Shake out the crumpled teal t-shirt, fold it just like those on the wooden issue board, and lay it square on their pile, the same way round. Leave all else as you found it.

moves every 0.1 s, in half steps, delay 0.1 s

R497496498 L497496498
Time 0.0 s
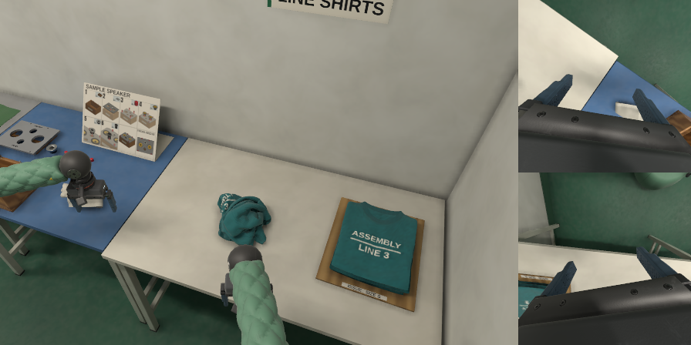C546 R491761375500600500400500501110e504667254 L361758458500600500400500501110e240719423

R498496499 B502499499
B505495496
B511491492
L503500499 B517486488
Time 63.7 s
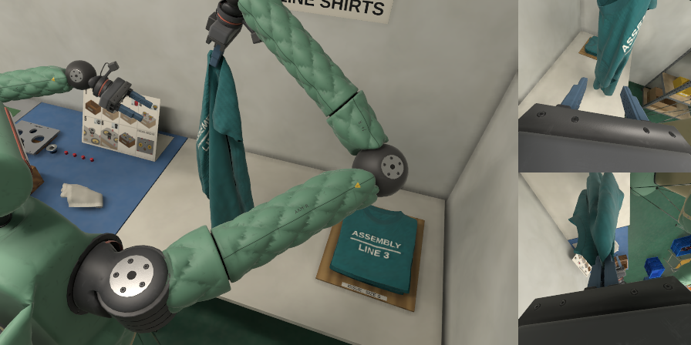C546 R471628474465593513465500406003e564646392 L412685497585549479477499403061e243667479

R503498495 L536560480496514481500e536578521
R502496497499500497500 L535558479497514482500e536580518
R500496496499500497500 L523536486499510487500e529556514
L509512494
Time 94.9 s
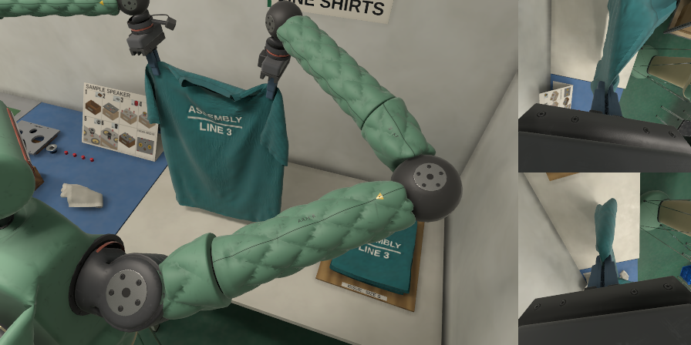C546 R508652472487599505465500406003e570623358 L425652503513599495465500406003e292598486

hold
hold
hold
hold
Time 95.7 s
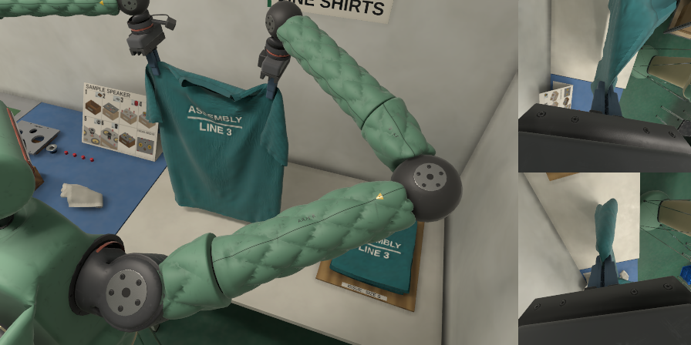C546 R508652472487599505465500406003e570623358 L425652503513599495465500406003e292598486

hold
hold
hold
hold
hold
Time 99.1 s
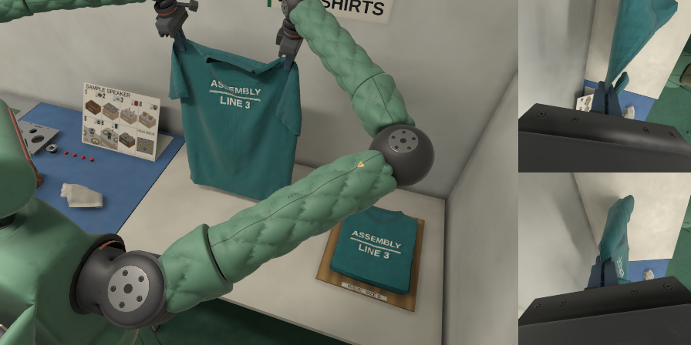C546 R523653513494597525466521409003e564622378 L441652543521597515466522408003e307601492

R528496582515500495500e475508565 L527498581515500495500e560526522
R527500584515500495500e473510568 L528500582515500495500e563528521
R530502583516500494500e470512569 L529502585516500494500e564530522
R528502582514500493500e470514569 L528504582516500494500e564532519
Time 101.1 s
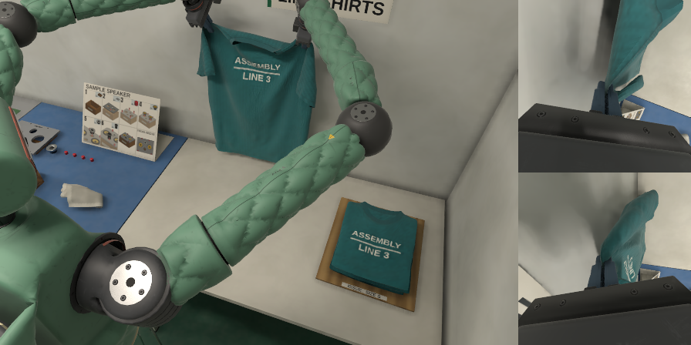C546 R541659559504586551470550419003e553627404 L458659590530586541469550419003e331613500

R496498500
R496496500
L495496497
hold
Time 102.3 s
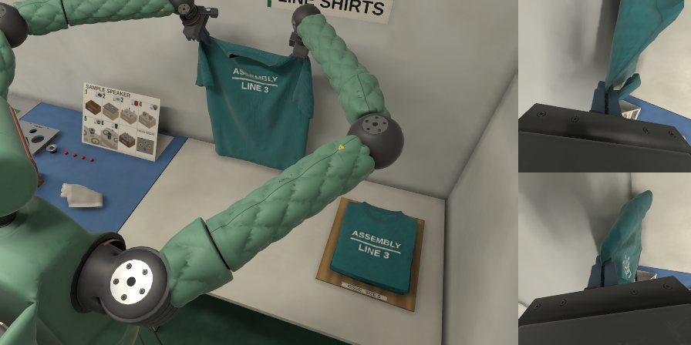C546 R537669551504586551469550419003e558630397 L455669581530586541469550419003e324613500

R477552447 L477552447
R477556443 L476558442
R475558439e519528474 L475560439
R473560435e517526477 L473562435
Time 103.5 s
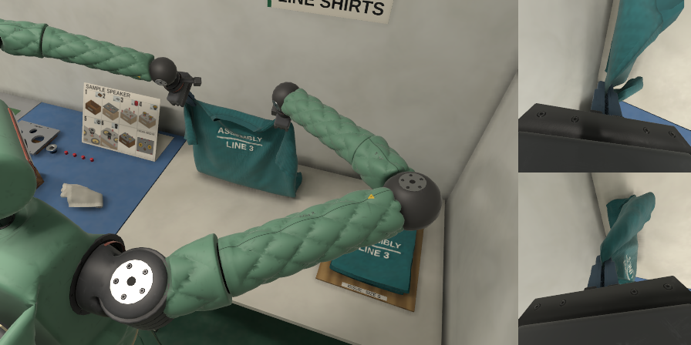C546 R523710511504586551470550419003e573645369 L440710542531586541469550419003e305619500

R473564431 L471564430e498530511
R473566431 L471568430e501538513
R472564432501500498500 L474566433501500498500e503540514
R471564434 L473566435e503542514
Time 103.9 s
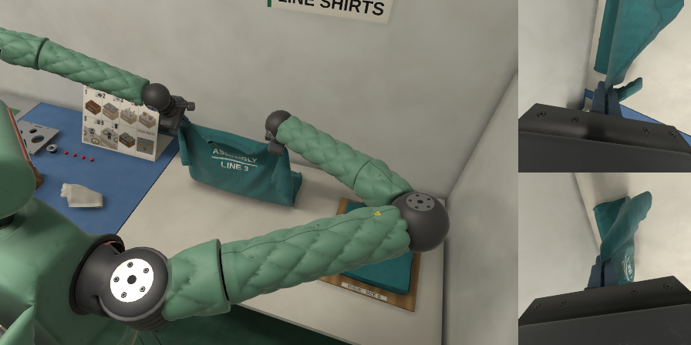C546 R517724497504586551470550419003e576651361 L435724527531586541469550419003e302624501

R473562435 L471564434
R472564432 L472564432502500501500
R473566431503500499500 L473566431e512552515
R474564433 L475564432503500499500e510550514
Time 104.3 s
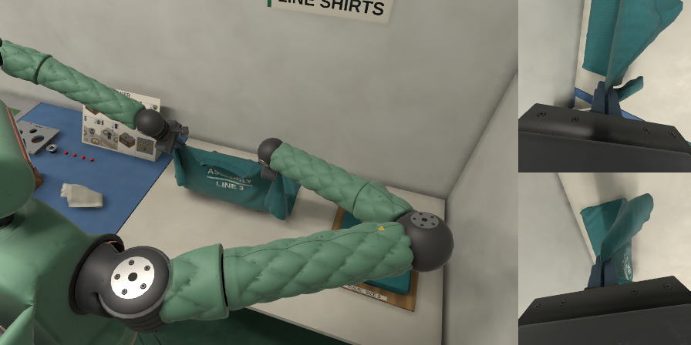C546 R512738483505585552470551419003e577657354 L430738514531585542470551419003e301632503

R473566431 L473566431e513554513
R472566432 L472566432e509558513
R472564432 L471566434e511560512
R471566430 L470570431e510570511
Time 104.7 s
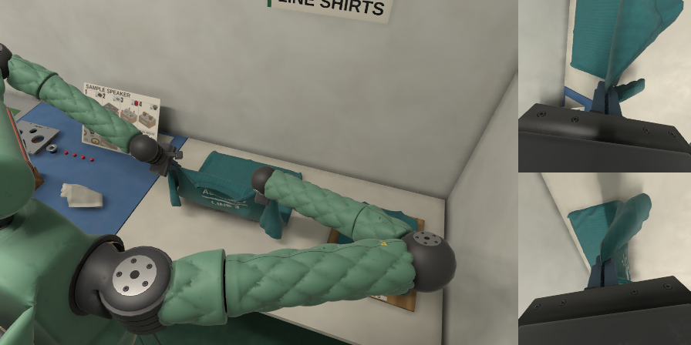C546 R507753469505585553470552420003e578664347 L425753500531585543470552420003e301642505

R471566430e501530487 L473568431501500498500e514566511
R471570430503500499500e499536487 L472570428
R472566432e498532492 L473564431503500499500
R471568430 L471570430
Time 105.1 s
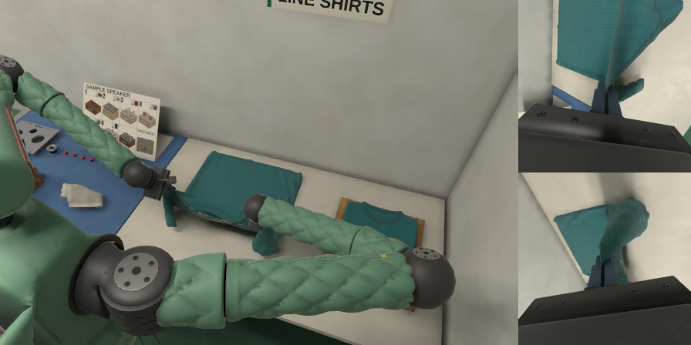C546 R501767455505584554470553420003e579671342 L419767486532584543470552420003e303655507

R474562433 L472566432
R482538458 L482538458
R492512483 L492512483
hold
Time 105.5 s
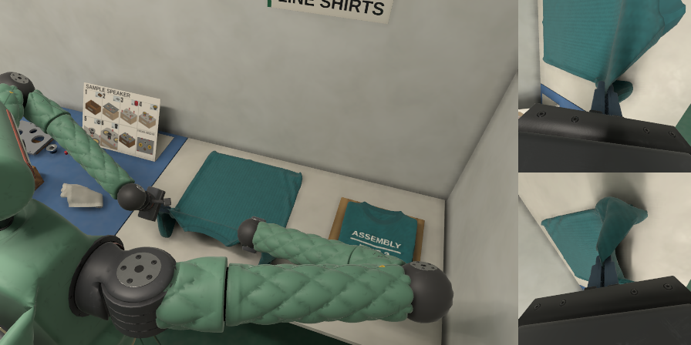C546 R497778444505584554470553421003e579677338 L415778475532584544470553421003e305670508

hold
hold
hold
hold
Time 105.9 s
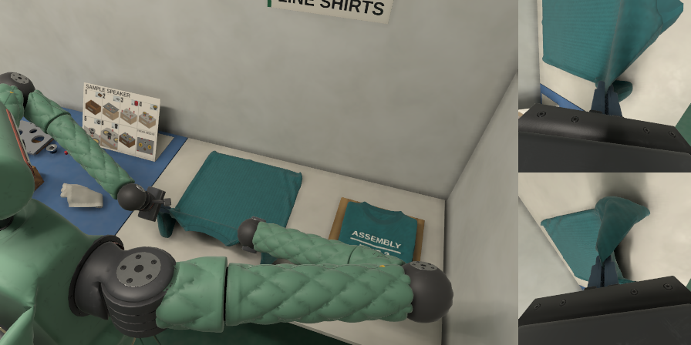C546 R497778444505584554470553420003e579677338 L415778475531584544470553420003e305670508

R499496497
hold
hold
hold
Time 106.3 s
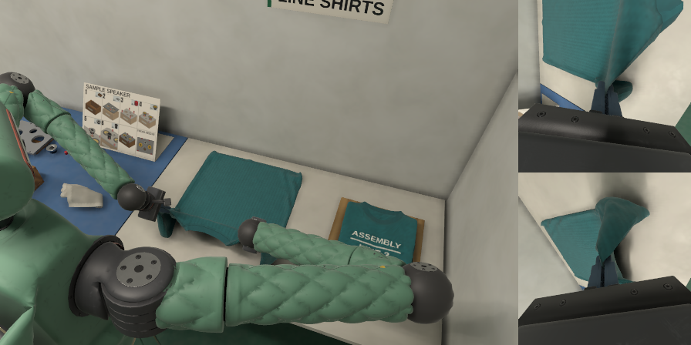C546 R497778444505584554470553420003e579677338 L415778475531584544470553420003e305670508

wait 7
R494514484498500499500 L492514483497500501500e498530496
R487530468494500501500 L487530468e483560494
R484538461494500501500 L484538461494500501500e488562492
R484538461494500501500 L483538463494500501500
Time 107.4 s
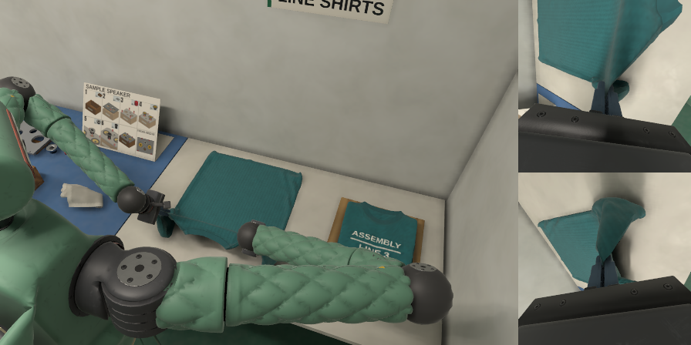C546 R497781441505585552470551419003e578678338 L414781472531585543470551420003e303676507

R484540461493500503500 L483540463494500501500
R486538463493500503500 L484540461493500503500
R487538465494500501500 L485540464493500503500e498552489
R485540464493500500500 L485542464493500503500e482566484
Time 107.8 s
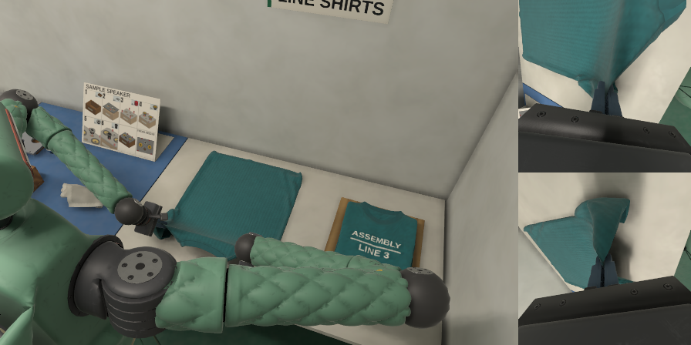C546 R494790434503587548469547417003e578682337 L411790464530587539469547417003e303685506

R483542463492500502500 L483542463494500501500
R483538463492500502500 L483540463493500500500
R484542459493500503500e499512513 L483542460492500502500
R486540463493500503500e496516514 L485540464493500503500
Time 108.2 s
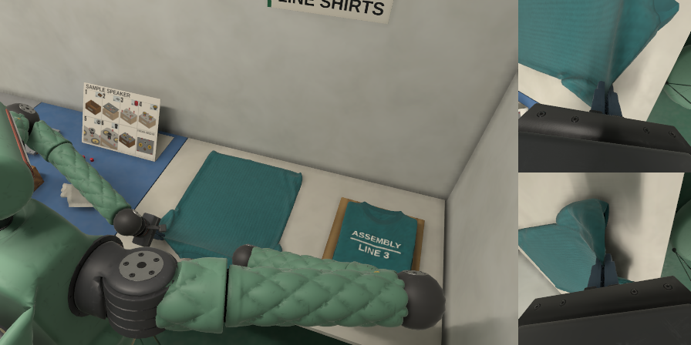C546 R491799426502590544468542415003e577686338 L409799457528590535469543415003e300697503

R487544465492500502500e497524508 L487544465492500505500
R489546472491500504500e493534503 L489546472492500502500
R491548480493500503500 L491548480492500502500
R493546488494500501500 L493548488
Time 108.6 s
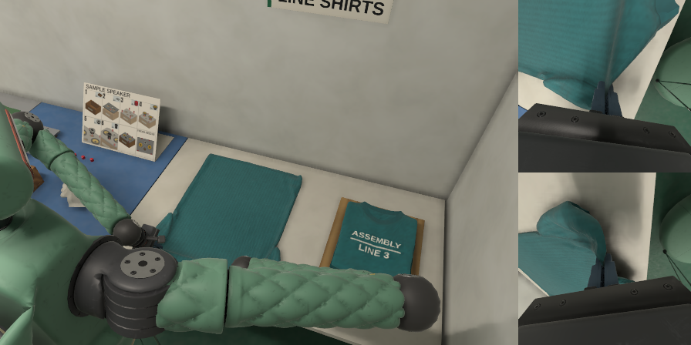C546 R489809419500592539468537413003e577691339 L406808450526592530468537413003e301704501

R494528494 L495530492497500501500
hold
R498498496
hold
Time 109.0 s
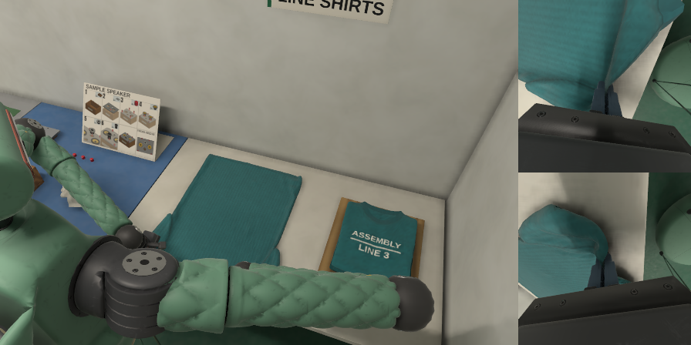C546 R488815418499593537467535412003e576694341 L406815449525593527468535412003e301708500

hold
hold
hold
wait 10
R498498499500500500511 L497498498500500500511
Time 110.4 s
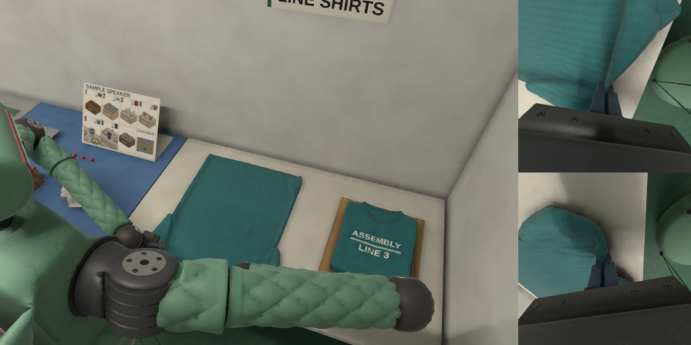C546 R488815418499593537467535412003e576694341 L406815449525593527468535412003e301708500

hold
hold
hold
R498496499500500500513 L498498499500500500513
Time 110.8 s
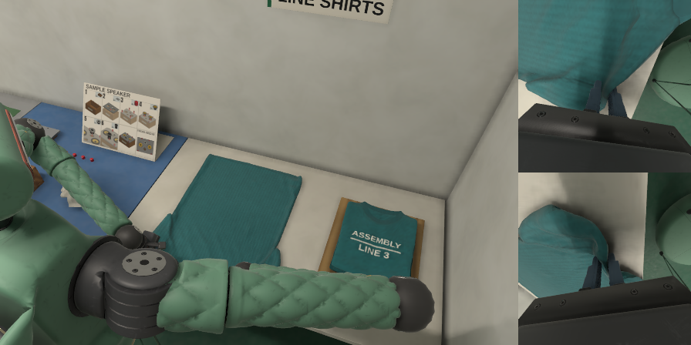C546 R488815418499593537467535412014e576694340 L406815448525593527467535412014e301708500

R497496498
R497496498500500500513 L497496498500500500513
R496496495
R496494495 L496496495
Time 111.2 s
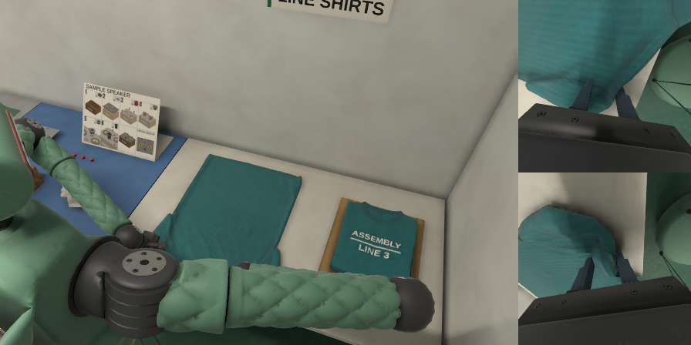C546 R488815418499593537467534412040e576694340 L406815448525593527467535412040e301708500

R495484490 L495484490e507490504
R492470483500500500504 L493470481500500500504e506484506
R491454477 L491454477e500478507
R491442477 L489442476e497474508
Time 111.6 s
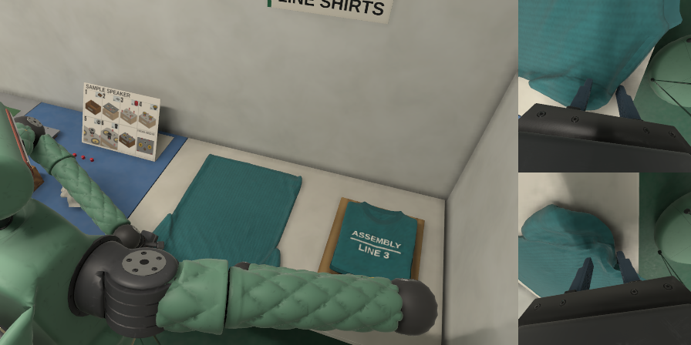C546 R487811415499593537467534412044e576693338 L405811446525593527467535412044e301707500

R494438484496508502500 L492440483498508503500e506458513
R499440494489520502500 L496444491494518510500
R504442505483526504500 L502446501490524515500e516434520
R507444512482528505503 L504448505490526515503e504448512
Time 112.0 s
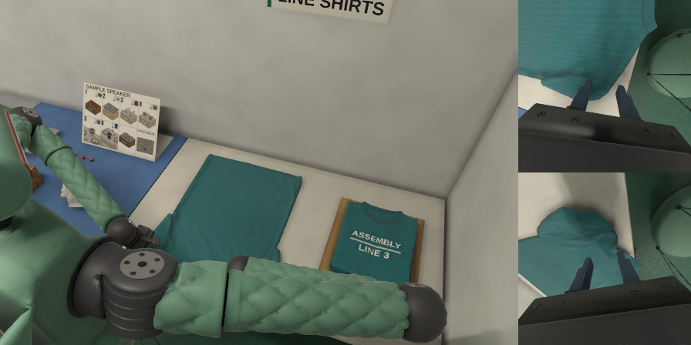C546 R487799413501595532459530414044e577688333 L404799443523595523459531414044e302699503

R508442517482528505500 L505448508490526515500e506444513
R511440524483530504504 L506448509490528515504e521432516
R514438530483530504500 L512446515492528516500
R518440535482528505500 L513448520492526516500
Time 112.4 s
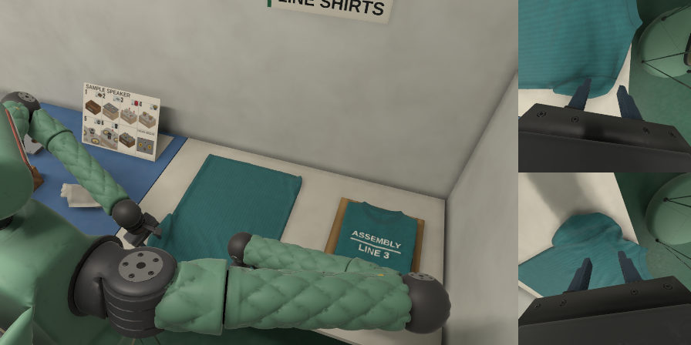C546 R489787417503598520440517422048e578682335 L405789445515598512440519423048e304686506

R522438543482528505500 L516446527490526515500
R526436552483528504500 L520446532490526515500
R527434562483528504500e501470546 L523446538490526515503
R528434568484528506503e497468553 L524446544490526515500
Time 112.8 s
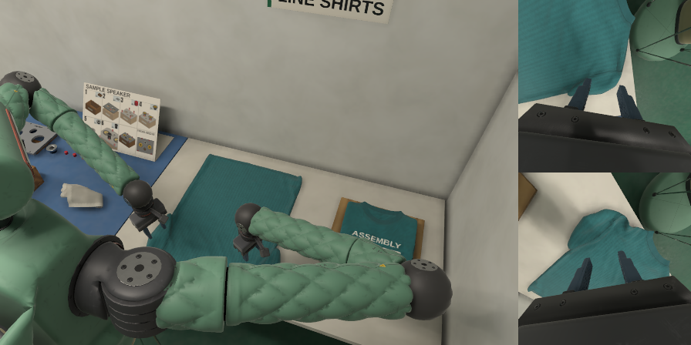C546 R495775427502600507425506434048e578677340 L410778451506600504425507435051e310670508

R522450552488520504500e500478538 L517458532494518510500
R509474523494510501500 L507480514497508505500
hold
hold
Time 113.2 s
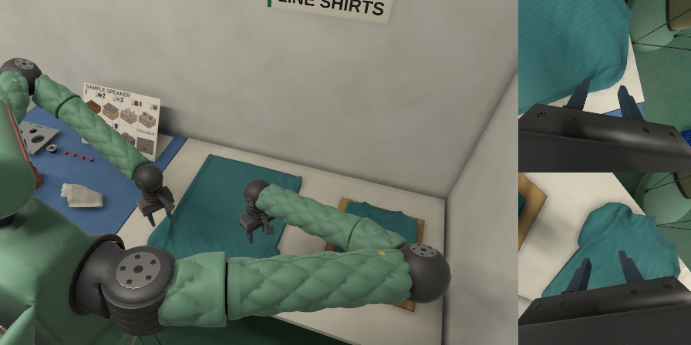C546 R499767436499600500418499443051e578673346 L413772457499600499418499443051e314659509

hold
hold
hold
hold
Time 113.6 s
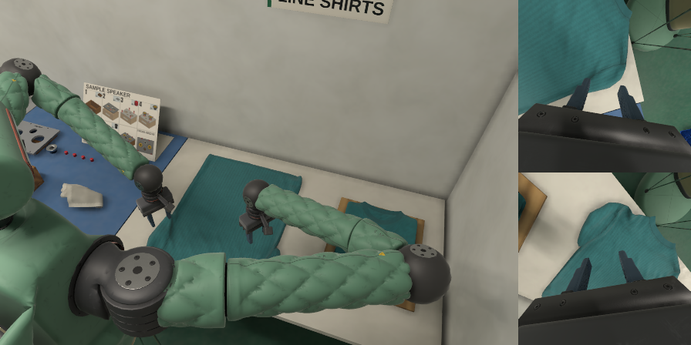C546 R499767435499600500418500443051e578673346 L413772457499600500418499443051e314659509

R498498499
L497498498
hold
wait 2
R514498537500510500500 L523496493500510500500e536496504
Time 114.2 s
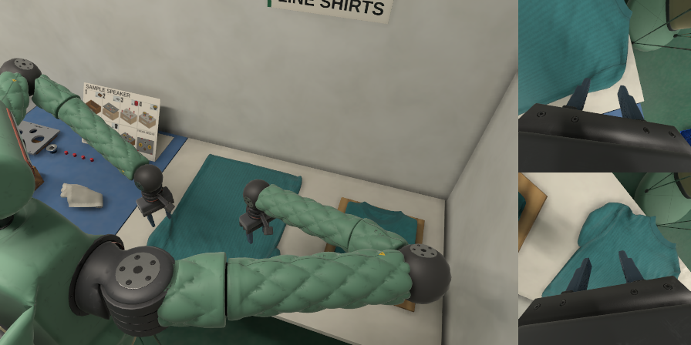C546 R499767435499600500418500443051e578673346 L413772457499600500418499443051e314659509

R531498577500520500497 L547494485500520500500e568492505
R539498599500524500500 L564492482500524500500
R539498596501524498500 L562492480500524500500
R537496595501524498500e487502568 L561492479501524498500
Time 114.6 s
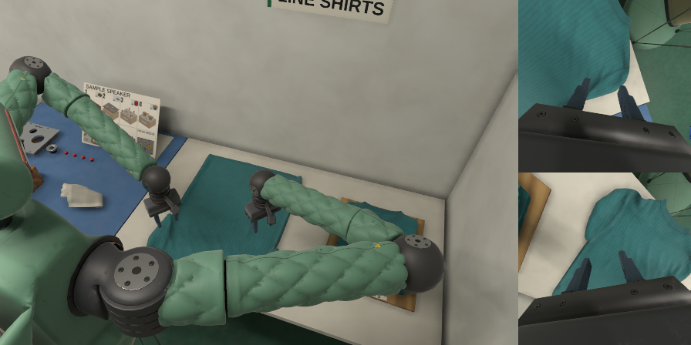C546 R504767448499600500412499453047e577673353 L421771455499600500412499452051e325657510

R537492595501524498500e485498571 L559490478501524498497
R535492594501524498500e484502570 L558490480501524498500
R537494595501524498500e482506569 L558490480500524500500
R536498592501524498497e480510568 L560490481500524500500
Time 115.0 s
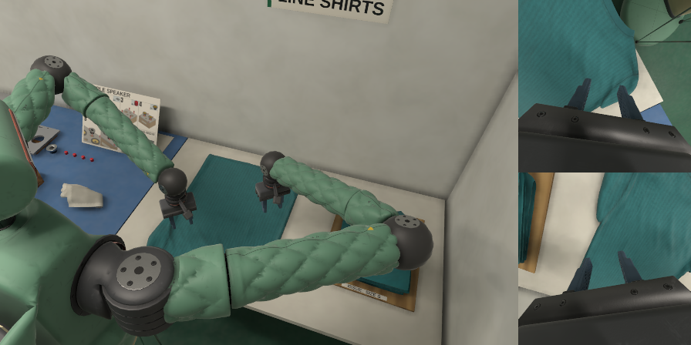C546 R513767469500600500405500469048e575673366 L435770451499600500405499469048e340657509

R538498593501524498500e477508573 L561492479500524500500
R538496593501524498500e474508574 L561492482501524498500
R539494596501524498500e472510574 L560490481501524498500
R537496595500524500500e469514575 L560490481498524499500
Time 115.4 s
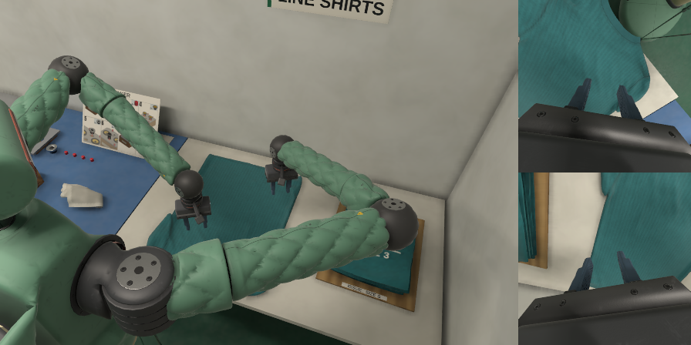C546 R521767488500600500401500486045e571673378 L448769447499600500401499486048e354656508

R536496592503524499500e467512574 L560490481498524499500
R537494595503524499497 L561490479501524498500
R538494593501522498500 L560490481501524498500
R538496593501524498500 L561490479500524500500
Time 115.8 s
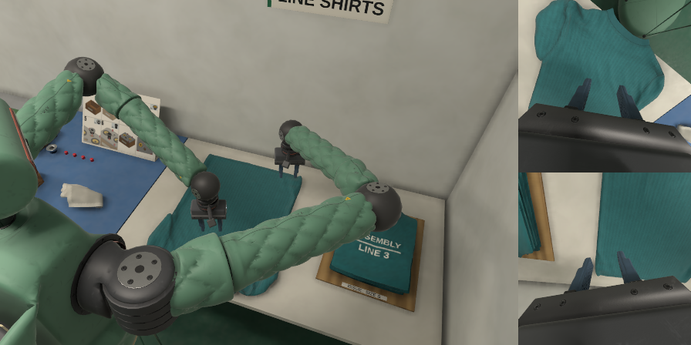C546 R530767509500600500400500503045e565674392 L461767444500600500400500503048e366656505

R537496595501524498500e447518587 L560490481500524500500
R536498592501524498500e441518593 L560490481501524498500
R537496595501524498500e433522595 L560490481501524498500
R536496592501524498500e425528599 L558490480500524500500
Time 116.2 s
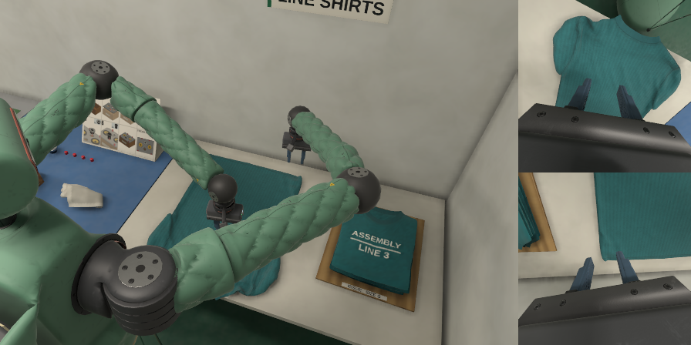C546 R538767529500600500402500521042e557676407 L474766440500600500402500521048e378657501

R535496586501522498500e419528598 L555490481500522500500
R520498553501514498500 L535494487501514498500
hold
hold
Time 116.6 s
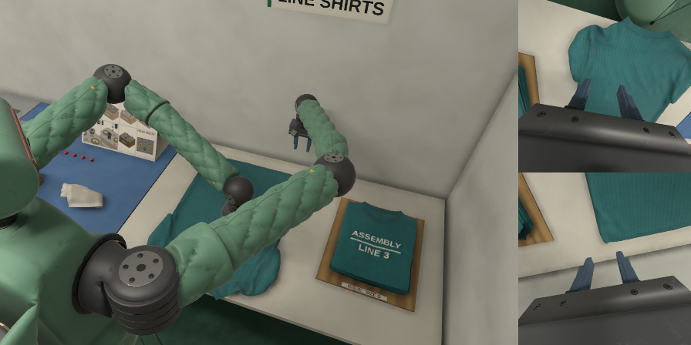C546 R545767546499600499406500535042e545679422 L485765437500600500406499535048e388657497

hold
hold
hold
hold
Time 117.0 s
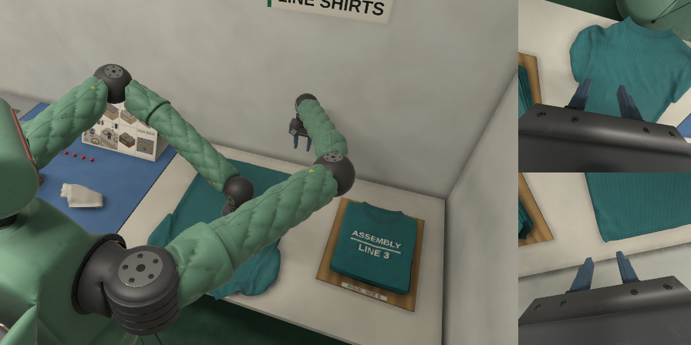C546 R545767546500600500406500535042e546679421 L485764436500600501406500535048e388657497

L497498501
L497496501
hold
hold
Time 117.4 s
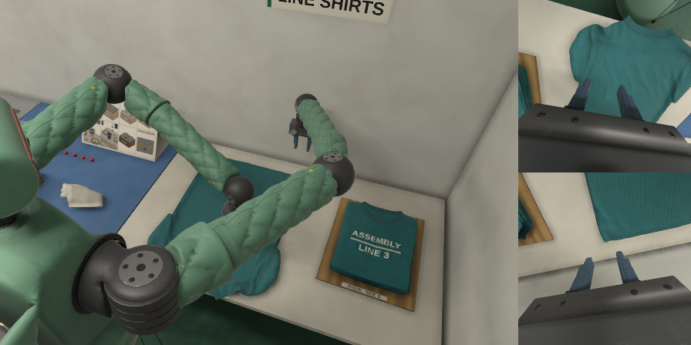C546 R545767546500600500406500535042e546679422 L485765437500600501406500535048e388657497

hold
R498498499 L497502498
R498508499e476530523 L498510499e503522499
R497522498e477544521 L498524499e501534498
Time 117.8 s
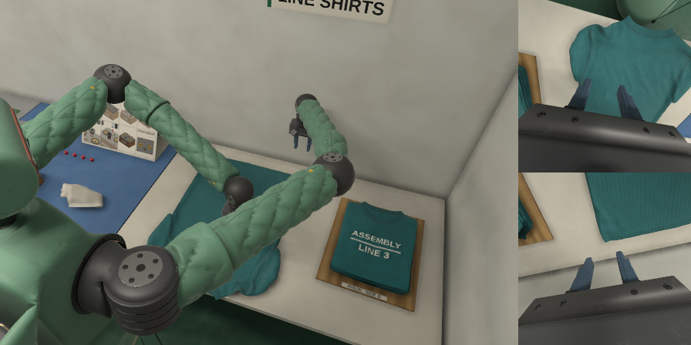C546 R546767546500600500406500535042e546679422 L485765437500600501406500535048e388657497

R497536498e479554522 L498538499e503548499
R497548498e476564523 L497548498e501560498
R497542498e477558521 L497542498e500556500
R497532498e479552522 L497534498e500548500
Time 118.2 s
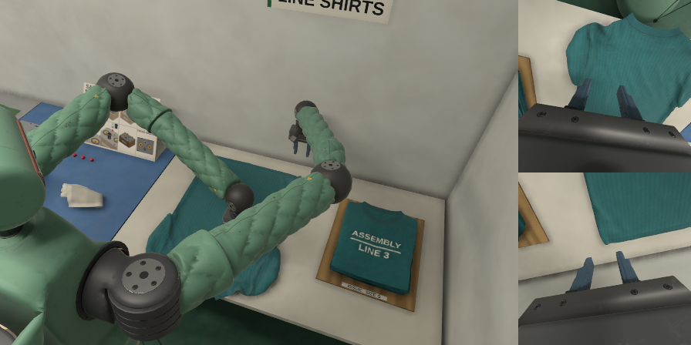C546 R546776546500600500406500535042e545686422 L485774437500600501406500535048e388664497

R497532498e479554522 L497534498e500550500
R495538497e479562522 L497540498e500556500
R497540498e479562522 L498542499e500558500
R498542499e477562521 L498544499e500558500
